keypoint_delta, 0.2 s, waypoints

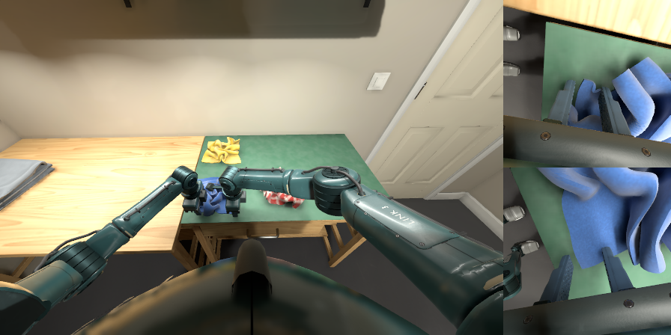R -65 610 369, 0 100 8, -1 -8 100, 39. L -213 610 374, -1 100 8, 0 -8 100, 32. Base. Head 0 45. Camera 1409, 0 71 71, 100 0 0

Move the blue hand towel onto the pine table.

R500500500 L500500500 B500500500 E500500
